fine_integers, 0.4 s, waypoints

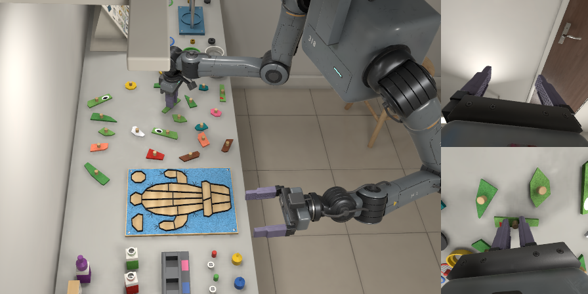R 341 -474 19, 0 0 -100, 72 70 0, 21. L 428 296 399, 97 -26 -3, 26 97 0, 94. Base. Camera 875 893 1470, -32 -57 -75, -91 40 8
34089,-47421,1905,12260,28906,11,2127,42755,29584,39872,2058,15937,-2049,9400,0,0,0

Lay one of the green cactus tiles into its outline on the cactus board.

34091,-47443,1919,12272,28940,-13,27,42767,29581,39870,2059,15936,-2048,9400,4,2,1
